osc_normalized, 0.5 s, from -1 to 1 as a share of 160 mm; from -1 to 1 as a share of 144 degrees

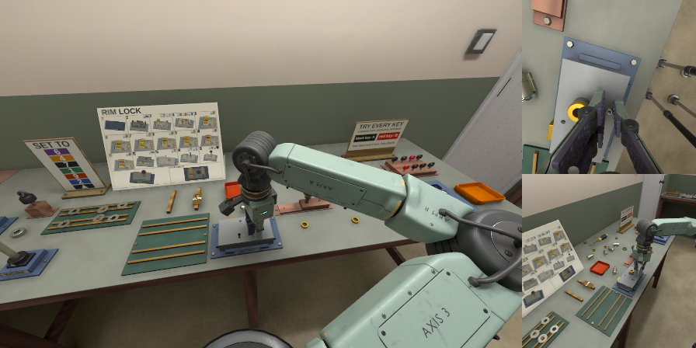R 545 -53 55, 0 0 -100, -97 -26 0, 10. Base. Camera 241 -14 490, 78 -13 -61, -16 -99 0

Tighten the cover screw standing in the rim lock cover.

[-0.041, 0.019, -0.002, 0.001, 0.000, -0.438, 0.91, 0.000, 0.000, 0.000]
